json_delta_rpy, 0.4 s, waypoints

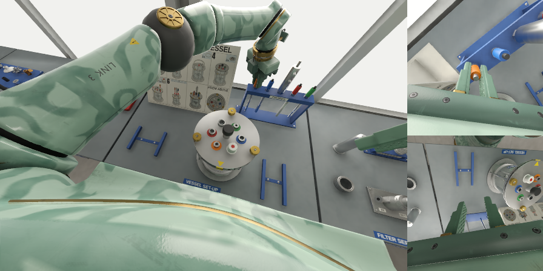R 294 -254 1163, 1 24 -97, -25 94 23, 34. L 600 -78 1009, 14 -16 -98, -77 -63 0, 16. Base. Head 15 62. Camera 119 16 1384, 46 12 -88, 25 -97 0

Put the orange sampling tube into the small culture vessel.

{"right": {"position": {"x": 0.2, "y": 0.2, "z": 0.0}}, "left": {"position": {"x": -0.1, "y": -0.9, "z": 145.4}, "rotation": {"roll": 0.0, "pitch": -0.1, "yaw": 0.0}, "grip": 0.00}, "base": {"forward": -0.1, "left": -0.1, "turn_left": 0.0}, "head": {"pan": -0.1, "tilt": 0.0}}
